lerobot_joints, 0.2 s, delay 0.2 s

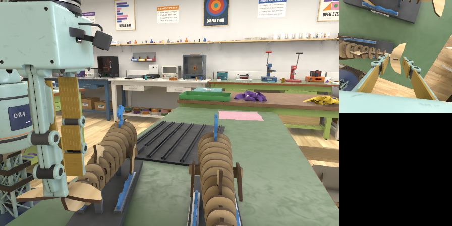R joints 33 68 40 0 71 -48, 939 -584 192, 0 0 -100, 26 -97 0, 52. Torso joints 150. Camera 1202 -857 363, -29 93 -22, 95 30 0
{"j1.pos": 32.7, "j2.pos": 68.2, "j3.pos": 40.4, "j4.pos": 0.0, "j5.pos": 71.4, "j6.pos": -47.9, "grip.pos": 30, "t1.pos": 150.0}

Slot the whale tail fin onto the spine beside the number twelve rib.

{"j1.pos": 32.9, "j2.pos": 60.5, "j3.pos": 48.4, "j4.pos": 0.4, "j5.pos": 71.3, "j6.pos": -48.2, "grip.pos": 52, "t1.pos": 150.1}
